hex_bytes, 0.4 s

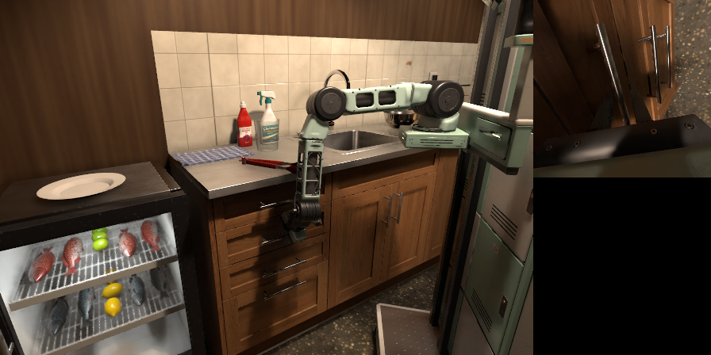R 48 584 1003, -30 77 57, 36 64 -67, 30. Camera 617, -1 32 95, 100 3 0

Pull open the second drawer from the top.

7FE8287E3800800800FF3
